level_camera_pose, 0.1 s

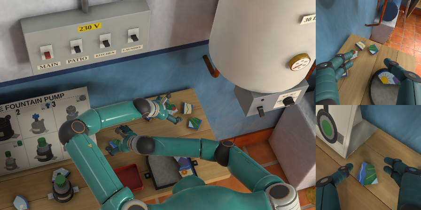R -46 1765 973, -51 72 48, 53 -17 83, 72, tips 0 -45 145, 12 44 147, -12 44 147. L 178 1634 1039, 56 72 42, 61 -2 -79, 72, tips 0 45 146, 12 -44 146, -12 -44 147. Base. Camera 1811, 6 84 55, 100 -7 0
R488941493449572548553483583072t500500500i500500500m500500500 L544908510556572542561498421072t500500500i500500500m500500500 B500500500

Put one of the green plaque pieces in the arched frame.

R487942493449572547553483583072 L543908510555572542562498422072 B499501495
